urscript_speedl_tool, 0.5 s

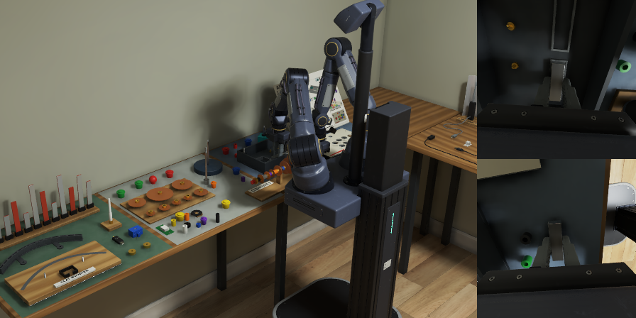R 355 1353 2738, 0 100 0, 64 0 -77, 20. L 187 1342 2814, 0 100 -1, 69 0 -73, 20. Base. Camera 1372, 0 44 90, 100 0 0

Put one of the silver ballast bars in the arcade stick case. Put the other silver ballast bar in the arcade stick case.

speedl(in_tool([0.000, 0.000, 0.000, 0.00, 0.00, 0.00]), a=5) # right
rq_move(219) # right
speedl(in_tool([0.001, 0.001, 0.004, 0.00, 0.00, 0.00]), a=5) # left
rq_move(186) # left
set_base([0.000, 0.000, 0.000])
